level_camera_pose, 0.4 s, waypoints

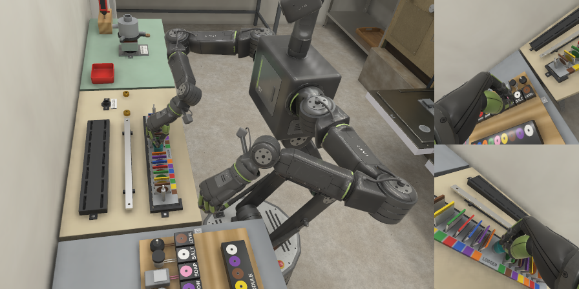R -132 866 936, -2 100 -2, -98 -2 -20, 0, tips 14 45 122, 24 47 124, 3 46 123, -10 42 59, -21 41 53. L 55 740 572, -1 100 0, 96 1 28, 0, tips 15 -42 124, 24 -50 125, 6 -50 125, -10 -42 60, -22 -40 55. Base. Camera 947, 6 67 74, 100 -9 0
R467716484498600498402498480000t500500500i500500500m500500500r500500500l500500500 L514685393499600500596501528000t500500500i500500500m500500500r500500500l500500500 B500500500

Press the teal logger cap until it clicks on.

R468715485500600500402500480000t504522488i496489495m502492495r500500499l500500499 Lt500498499i499501500m500501499
